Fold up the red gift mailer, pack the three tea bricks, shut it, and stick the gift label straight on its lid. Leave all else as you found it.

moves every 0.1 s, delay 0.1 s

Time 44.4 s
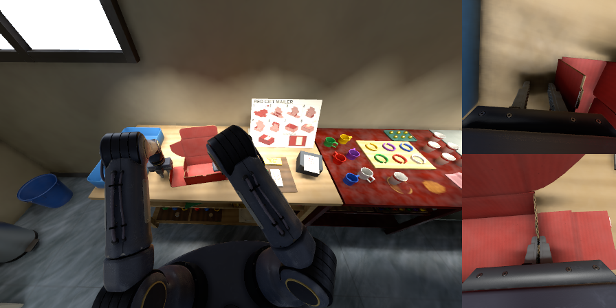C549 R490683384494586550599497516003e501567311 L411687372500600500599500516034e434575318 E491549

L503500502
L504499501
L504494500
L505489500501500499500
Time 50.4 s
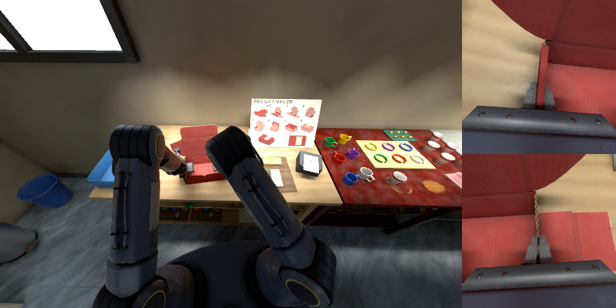C548 R490683384494586551599497516003e500568312 L438685379492588548599500516009e449565314 E491549

hold
hold
hold
hold
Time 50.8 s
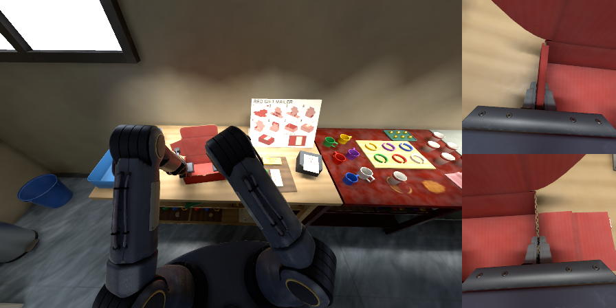C548 R490683384494586551599497516003e500568312 L438685379493588547599500516010e449565314 E491549

L502514500503500501490
L502509500
L502507500
L502506501
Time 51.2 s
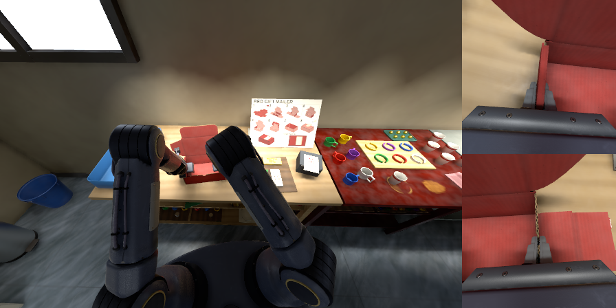C549 R490683384494586551599497516003e500567311 L438685379493588547599500516010e449565313 E491549

hold
hold
hold
L502510500503500501508
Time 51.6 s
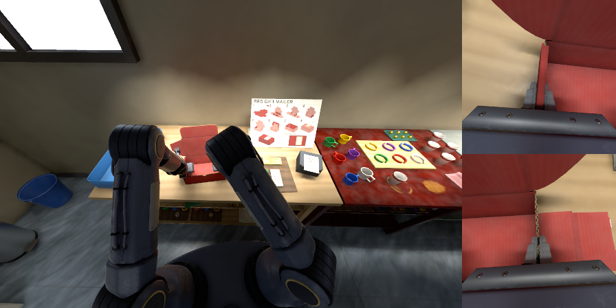C549 R490683384494586551599497516003e500567311 L438685379493588547599500516009e449565313 E491549

L502514500
L502518499
L502522499
hold
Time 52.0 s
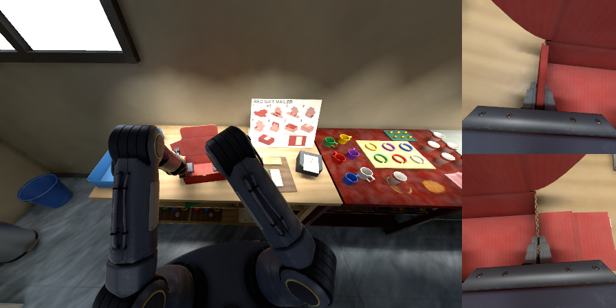C548 R490683384494586551599497516003e500568312 L438685379493588548599500516010e448565314 E491549

L502522499
hold
hold
L502515500503500501490
